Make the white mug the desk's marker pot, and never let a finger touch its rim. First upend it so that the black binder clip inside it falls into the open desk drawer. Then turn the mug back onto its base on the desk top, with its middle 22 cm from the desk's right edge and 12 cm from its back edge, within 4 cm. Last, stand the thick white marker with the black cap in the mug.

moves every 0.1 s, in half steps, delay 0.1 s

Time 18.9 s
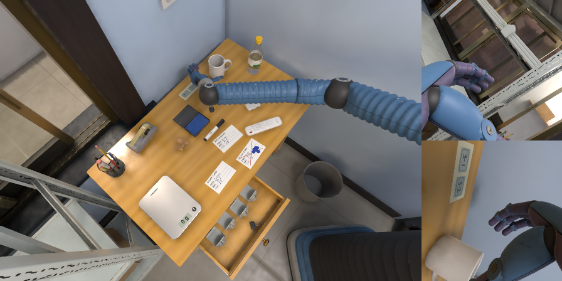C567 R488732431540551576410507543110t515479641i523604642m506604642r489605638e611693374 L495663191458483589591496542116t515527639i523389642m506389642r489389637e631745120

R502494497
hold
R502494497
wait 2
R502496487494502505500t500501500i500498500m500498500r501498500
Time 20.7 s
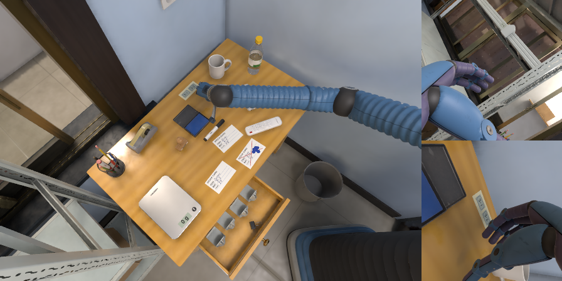C567 R491739401521592533417498556058t515499643i523572642m506572642r490573638e623706371 L495663191459483589591496541116t515527639i523389642m506389642r489389637e631745120

R530508440473510519500t500507501e542534487
R530512440473508519500t500508501
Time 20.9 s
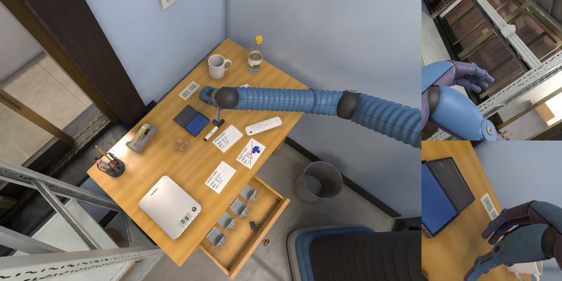C567 R495740392513597521420498560052t515503643i523570642m506571642r490571637e630711370 L495663191459483589591496541116t515527639i523389642m506389642r489389637e631745120

R530518440473508519500t500505500
R526518452478508516500t500505500
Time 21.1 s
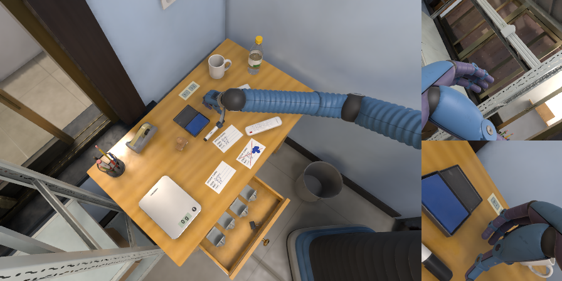C567 R497743385506599510422499563047t515508644i523570642m506570642r490571637e635716367 L495663191459483589591496541116t515527639i523389642m506389642r489389637e631745120

R519516464484506511500i500499500m500499500
R512508481t500507501i499496499m500497499
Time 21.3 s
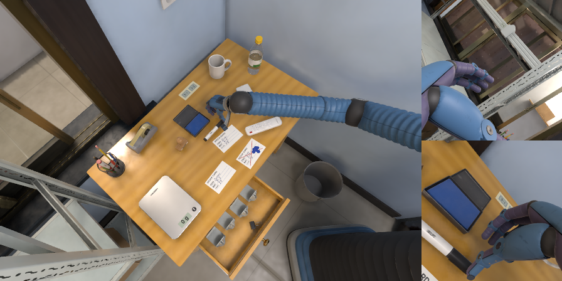C567 R499744381502600504423499564044t515511644i523570642m506570642r490570637e637718365 L495663191459483589591496541116t515527639i523389642m506389642r489389637e631745120

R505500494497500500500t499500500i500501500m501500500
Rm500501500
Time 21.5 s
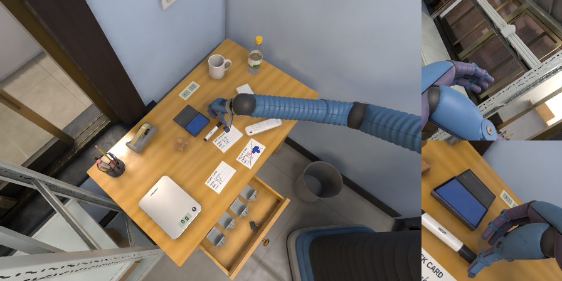C567 R500746379500600501424499565038t515515645i523567641m506569642r490570637e639720364 L495663191459483589591496541116t515527639i523389642m506389642r489389637e631745120

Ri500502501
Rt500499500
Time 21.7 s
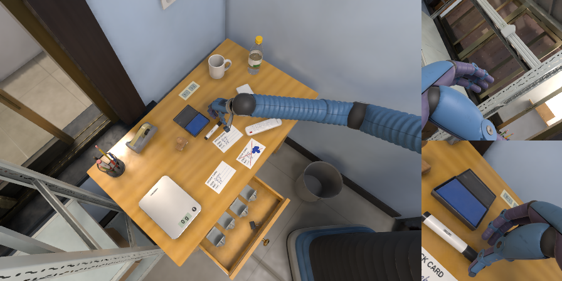C567 R500746379500600500424500565041t515513644i523570642m506570642r490570637e639720364 L495663191459483589591496541116t515527639i523389642m506389642r489389637e631745120

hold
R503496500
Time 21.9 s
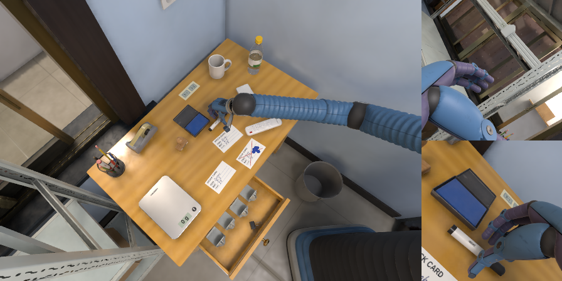C567 R500746379500600500424500565042t515513644i523570642m506570642r490570637e639720364 L495663191459483589591496541116t515527639i523389642m506389642r489389637e631745120

R507496510
R515496526500502500500
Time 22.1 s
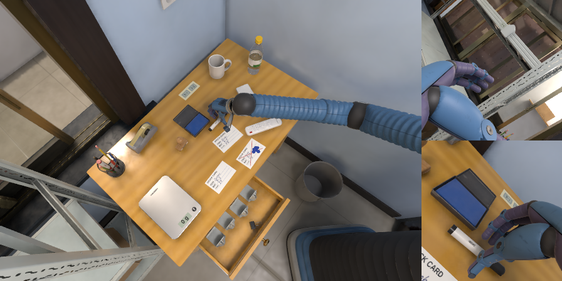C567 R500746379500600500424500565042t515513644i523570642m506570642r490570637e639720364 L495663191458483589591496541116t515527639i523389642m506389642r489389637e631745120

R524496541
R527496548
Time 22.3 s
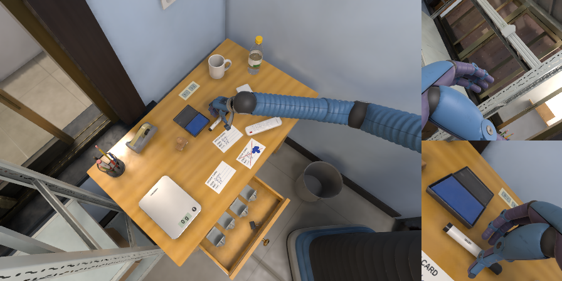C567 R502746383500600500425500566042t515513644i523570642m506570642r490570637e642719366 L495663191458483589591496541116t515527639i523389642m506389642r489389637e631745120

R523496545
R517496533500502500500
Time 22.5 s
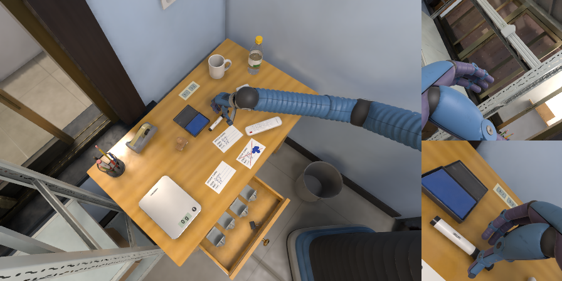C567 R505746388500600500425500566042t515513644i523570642m506570642r490570637e645718368 L495663191458483589591496541116t515527639i523389642m506389642r489389637e631745120

R511496516
hold
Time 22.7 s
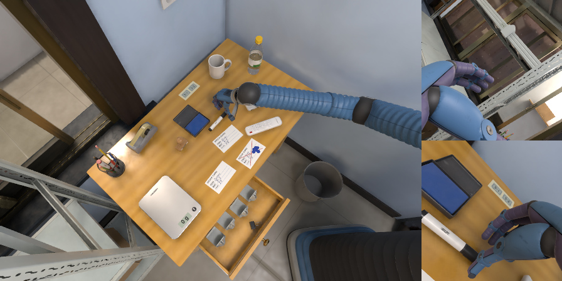C567 R506746392500600500425500566042t515513644i523570642m506570642r490570637e645718368 L495663191458483589591496542116t515527639i523389642m506389642r489389637e631745120

hold
R501494498
